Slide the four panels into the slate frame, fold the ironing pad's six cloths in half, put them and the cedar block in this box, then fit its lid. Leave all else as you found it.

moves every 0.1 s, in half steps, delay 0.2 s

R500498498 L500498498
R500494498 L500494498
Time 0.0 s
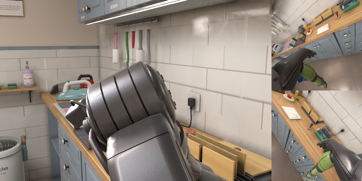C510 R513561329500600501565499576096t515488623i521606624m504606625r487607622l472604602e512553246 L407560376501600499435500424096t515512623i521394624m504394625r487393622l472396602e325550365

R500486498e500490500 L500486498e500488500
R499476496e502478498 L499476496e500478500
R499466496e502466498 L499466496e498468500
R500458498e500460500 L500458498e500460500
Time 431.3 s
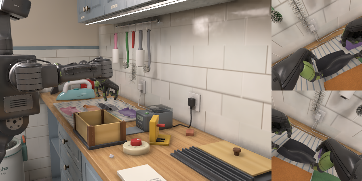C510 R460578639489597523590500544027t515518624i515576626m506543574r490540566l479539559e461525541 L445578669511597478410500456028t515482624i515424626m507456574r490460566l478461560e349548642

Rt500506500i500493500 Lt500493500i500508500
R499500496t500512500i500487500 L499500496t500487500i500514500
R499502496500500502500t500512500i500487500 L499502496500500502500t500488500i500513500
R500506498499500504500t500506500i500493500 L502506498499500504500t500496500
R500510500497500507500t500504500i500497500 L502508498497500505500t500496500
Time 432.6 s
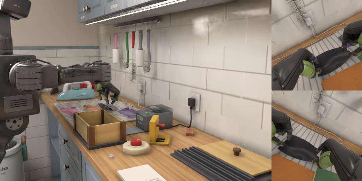C510 R459585640477596518589512544005t515533624i515561626m506544575r490540566l479539560e459530543 L445585669501596471411487456005t515468624i516439625m507456574r490460567l479461560e355548640

R499518496 L499518496
R499516496 L499514496
R499512496 L497510496
R500506498 L499506496
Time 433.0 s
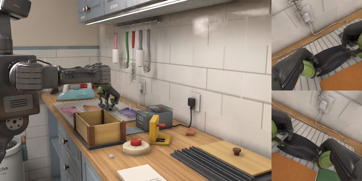C510 R459589640476595518589514544005t515533624i515561626m506543575r490540566l479539560e458533543 L446589669500595470411486456005t515468624i516439625m507456574r490460567l479461560e356550640

R500502498 L500502498
hold
hold
R499496496
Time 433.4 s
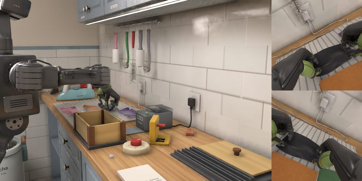C510 R459591640476595518589514544005t515533624i515561626m506543575r490540566l479539560e458534543 L446591669500595470411486456005t515468624i516439625m507456574r490460567l479461560e356550639

hold
hold
hold
R499496496
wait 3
L499498496
R501502496 L499502496
R499504496 L499504496
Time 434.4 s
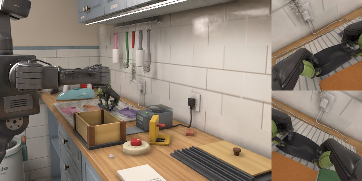C510 R459591640476595518589514544005t515533624i515561626m506543575r490540566l479539560e458534543 L446591669500595470411486456005t515468624i516439625m507456574r490460567l479461560e356550639

R499506496 L499504496
R499504496 L499504496
R499504496
R502504498i500501500 L502500500
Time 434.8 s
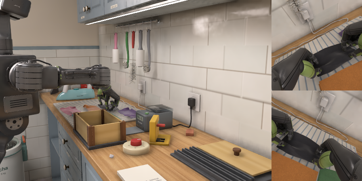C510 R459592640476595518589513544005t515533624i515561625m506543575r490540566l479539560e458534543 L446593669500595470411486456006t515468624i516439625m507456574r490460567l479461560e356551639

R506504501 L509498505
R511502504 L515498506
R513502504 L517500505
R513502504i499504501 L517502507i500498500
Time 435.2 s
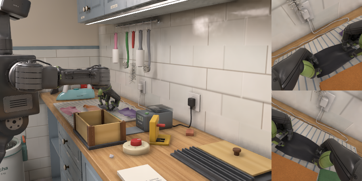C510 R460592641476595518589514544004t515532624i516559625m506543575r490540566l479539560e457534544 L447593670500595470411486456005t515468624i516440625m507456574r490460567l479461560e359550638

R513500504i499505501 L515500508i499497501
R513502506i499506502 L515500506i499496501
R515502506i499506502 L515500506
R513502504i499507502 L515502508i499494501
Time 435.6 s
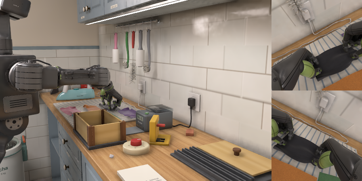C510 R463592643476595518589514544004t515532624i516558625m506543575r490540566l479539560e456535545 L451593672500595470411486457004t515468624i516442625m507456574r490460567l479461560e365548636

R513502504 L515502508
R511502502i499508501 L513500504i499493502
Li498492502
Ri499508502 Li498492502
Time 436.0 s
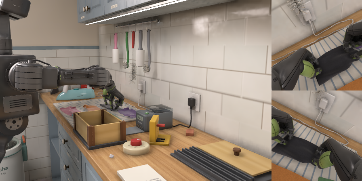C510 R466592644476595518589514544004t515532624i516560625m506543575r490540566l479539560e454535547 L454593674500595470411486456004t515468624i516442624m507456574r490460567l479461560e372544633

Ri498508502 Li498491502
Ri498508502
R502500498 L499498496i498491502
R502500498
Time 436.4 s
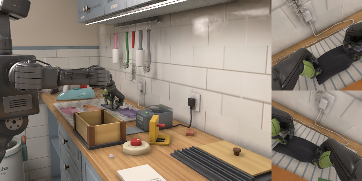C510 R466592644476595518589513544005t515533624i515561625m506543575r490540566l479539560e454535547 L454593674500595470411486456005t515468624i516440625m507456574r490460567l479461560e372544633

hold
hold
Rt500498500i499509501 Lt500502500i499492501
Rt500495500i499512500 Lt500505500i498488500
Rt500495500i499512500
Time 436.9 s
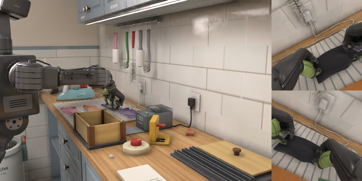C510 R466592644476595518589514544007t515532624i515563626m506544575r490540566l479539560e454535547 L454593674500595470411486456008t515469624i515436626m507456574r490460567l479461560e372544633

Ri499511500 Li499489500
hold
Ri499508500 Li499493501
Rt500506499i500497500m500500499r500500499l500500499 Li499495501
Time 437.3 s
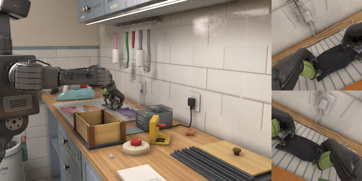C510 R466592644476595518589513544014t515528624i515570625m506544575r490540566l479539560e454535547 L454593674500595470411486456015t515473624i515430625m507456574r490460567l479461560e372544633

Rt501511497i501490498m500500497r500500497l500500497 Li499496501
Rt501514496i502485497l501500497 Li499496501
Rm500500497r500500497 Li499496501
Rt500505499m500500497r500500497l501501498 Li499496501
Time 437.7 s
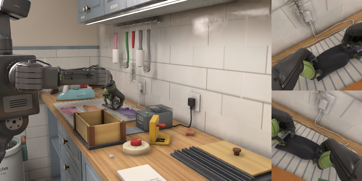C510 R466592644476595518589514544000t516538622i516561623m506543572r490540564l479539557e454535547 L455593674500595470411486456014t515473624i515431625m507456574r490460567l479461560e372544633

Rt500500501i500500501m500500497r500500497l501500498 Li499497501
Rt500498501i500502501m500500497r500500497l500500498
R501494496t500498501i499503501m500500497r500500497l500500498 L495500497
R503490493500500498500t500498501i499503501m500500497r500501498 L495494495i499498501
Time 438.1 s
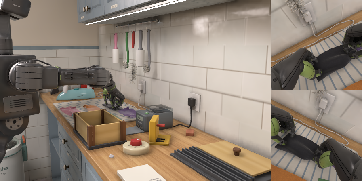C510 R466592644476595518589514544000t516539622i517559623m506544568r490540560l479540555e454535547 L455592674500596470411487456014t515473624i515432626m507456574r490460567l479461560e372544633

R507482493t499497501i499503501m500501499l500501499 L493484495502500500500
R507472491501500496500t499497501m500500501r500501501l500500501 L493472495504500499500
R504462487501500494500t499490502i499504501m500500509r500500507l500499506 L491460491506498497500i501503499
R503458483501500494500t500490501i499505501r500499507 L488454488505500495500t500501500i501502499
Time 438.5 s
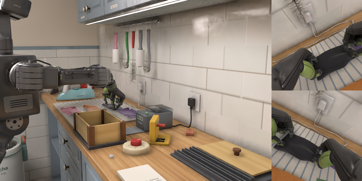C510 R467588643479596518589511544003t515536623i516563625m507544567r490541560l478540554e455533546 L454589674500596472411488456015t515473624i514430627m507456574r490460567l479461560e369544635

R493460481503500491500t500492501i499504501 L481460483505500493500i501502499
R482466475504500489500t500496500 L478466475505500491500t500502500i500499499
R478472473505500491500t500497500i500502500 L476470474505500491500t500502500
R480476477503500493500 L478474475503500491500
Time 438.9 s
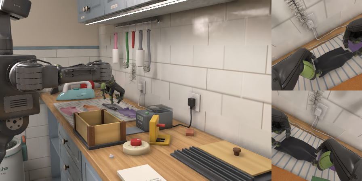C510 R466581640485597520590505544014t515526624i515567626m507544575r490540566l478539559e460528542 L451582671505597476411494455015t515474624i515432625m507456574r490460567l479461560e359547639

R485482482503500493500 L485480480501500494500
R490488487 L490488487501500496500
R495492493 L495492493
hold
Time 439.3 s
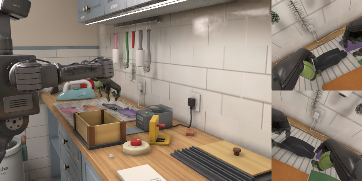C510 R462578636489597522590500544017t515525624i515569626m507544575r490540566l478539559e463525539 L447577668510597478411499455017t515475624i515431625m507456574r490460567l479461560e351549641

R499498496
hold
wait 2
R500498500t500510500i501490500 L502500498t500490500i500508500
R499502506502500500500t500504499i500496499m500500499 L502502500t500488500i500510501
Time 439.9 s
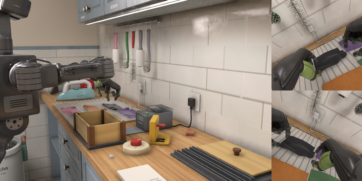C510 R462577636489597522590500544017t515525624i515569626m507544575r490540566l478539559e463525539 L447577668510597478411499455017t515475624i515431625m507456574r490460567l479461560e351549641

R500506512504498501500t501509498i501491498m500500498r500501498l500500499 L503506504498500498500t500495500i501510500
R501508516504498501500t500503500i500495500m499500500r500501500l501500500 L503512508495500497500t500496500
R501510520506500501500t500501501i500498501r500500501 L506516509495500497500t501496499i501504499r500500499
R498512527507500503500t500500501i500498501m500500501l500500501 L507516509495500497500t500497500i500501500
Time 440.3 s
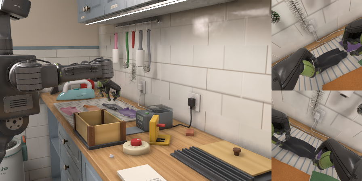C510 R463579639488596524590500545003t515533623i516559625m506544573r490541565l479539559e461526540 L448579669511596476411499455002t515466625i516442625m507456574r490460567l479461560e352550641

R500512526507500503500t500503500 L508516511495502497500t500496499i500505499m500501499l500500499
R500512526507500503500t500502499i500497499 L508516511t500501500i500499500m500501500l499500500
R500512526507500503500t500508498i501491497m500500498r500500498l500500499 L506516509498500498500t500501500l500500501
R500514524507500503500t500501500i501497499m500499500r500500499l501500500 L505518507497500496500i500498501l500500501
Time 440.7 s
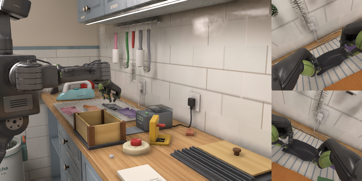C510 R463582646486595528589500545001t515535624i516557625m506544574r490540566l478539560e457530544 L450584672513595473410500456000t515462624i516445625m507457574r490460566l479461559e355550640

R499520516506500501500t500505499i501495499m500500499r500500498l501500499 L503522504
R497524509t501508497i501492497m500500497r500500497l501500497 L500522498
R498524502t501510496i501491496m500500497 L499518496
R498522500t500497502i499506502m500500502r500500502l500500502 L499514496
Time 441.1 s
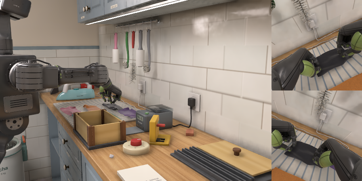C510 R462588651485594531589500545000t515540623i517551624m506544572r490540563l479539557e454533547 L450589673514595471410500456000t515463624i516443626m507457574r490460566l478461560e357552639

R498516498m500500502r500500502l500500502 L499510496
R500510498m500500502r500500502l500500502 L499506496
Rt500499500m500500501r500500501
L499498496
